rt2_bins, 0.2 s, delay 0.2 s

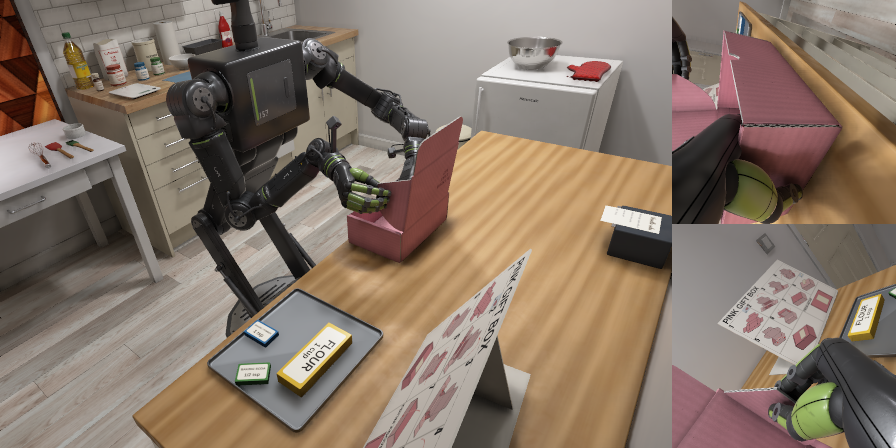R 543 -117 1027, 93 29 -22, 29 -96 -2, 0, tips 15 38 124, 22 50 125, 4 51 124, -12 51 122, -28 51 109. L 507 118 863, 58 -5 -81, 6 100 -1, 3, tips 17 -32 124, 25 -50 125, 5 -51 123, -12 -50 121, -27 -50 109. Base. Camera 1023 -828 1519, -56 62 -55, 78 63 -7

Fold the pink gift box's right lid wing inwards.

0 128 128 128 128 127 126 255 128 128 128 128 128 128 128 128 128 128 129 128 128 128 128 128 128 128 128 128 128 255 128 128 128 128 128 128 128 128 128 128 128 128 128 128 128 128 128 128
